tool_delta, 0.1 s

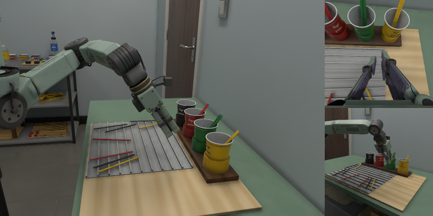R 35 318 686, 55 83 5, 21 -8 -97, 13. Base. Camera 455, 1 35 94, 100 -4 0

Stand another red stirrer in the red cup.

R458475487502481492500 B500500500
